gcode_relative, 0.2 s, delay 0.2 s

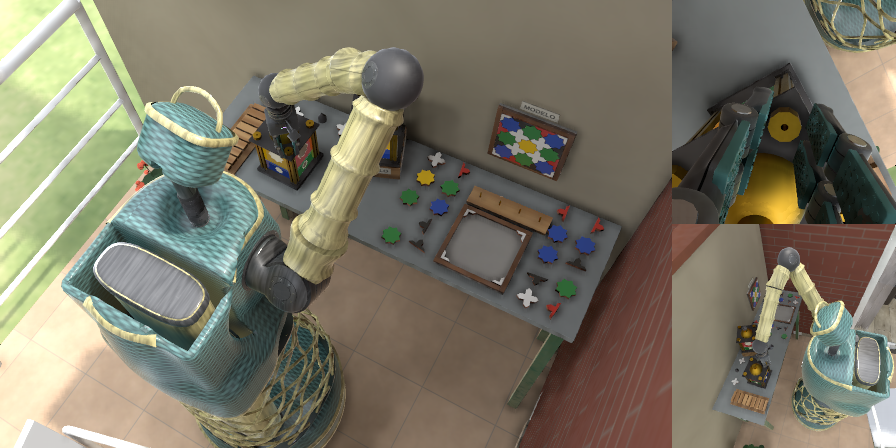R 444 50 193, 0 0 -100, -67 74 -1, 28. Base. Camera -401 -694 1678, 40 29 -87, 49 -87 -6

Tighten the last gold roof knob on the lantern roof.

G91 G1 X-0.5 Y0.1 Z-1.8 A0.0 B-0.2 C2.7 S17.3
